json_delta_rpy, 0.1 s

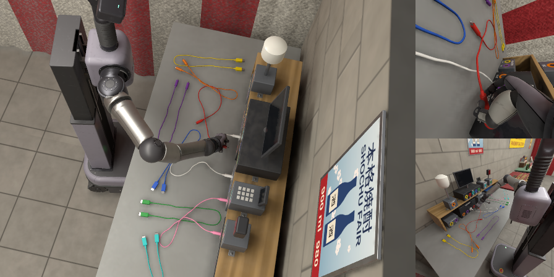R 522 -220 33, 44 -11 -89, 24 97 -1, 2, tips 16 28 90, 15 47 91, 5 38 53, -8 36 47. Base. Camera 324 -1004 1816, 6 42 -91, 100 0 7

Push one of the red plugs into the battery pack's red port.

{"arm": {"grip": 0.00}}
